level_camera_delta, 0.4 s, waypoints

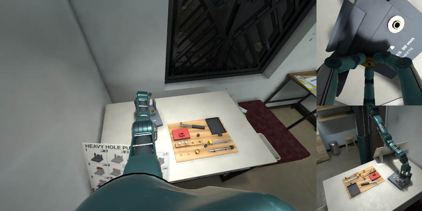R -117 751 562, 0 100 -1, 34 -1 -94, 19, tips 0 -17 152, 15 9 152, -16 9 152. Base. Head -26 50. Camera 835, 0 77 64, 100 0 0

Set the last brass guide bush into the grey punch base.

R500505500500500500485t500507497i490496495m510494495 B500500500
